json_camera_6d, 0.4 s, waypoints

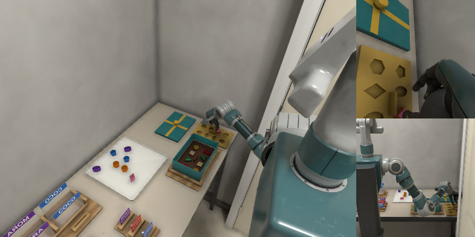R 193 36 1197, 24 65 72, -47 -57 68, 22, tips 15 21 125, 15 72 126, 7 44 70, -10 41 61, -21 39 56. Base. Camera 1628, 4 -78 -63
{"arm": {"position": [0.193, 0.036, 1.197], "rotation": [-0.850, 0.498, -0.171, -0.469, -0.568, 0.676], "gripper": 0.022, "thumb": [0.015, 0.021, 0.125], "index": [0.015, 0.072, 0.126], "middle": [0.007, 0.044, 0.070], "ring": [-0.010, 0.041, 0.061], "little": [-0.021, 0.039, 0.056]}, "base": [0.000, 0.000, 0.000]}

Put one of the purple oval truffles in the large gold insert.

{"arm": {"position": [0.040, 0.039, 1.174], "rotation": [-0.865, 0.480, -0.147, -0.437, -0.575, 0.692], "gripper": 0.022, "thumb": [0.015, 0.021, 0.125], "index": [0.015, 0.072, 0.126], "middle": [0.006, 0.044, 0.074], "ring": [-0.010, 0.041, 0.065], "little": [-0.021, 0.039, 0.059]}, "base": [0.000, 0.000, 0.000]}
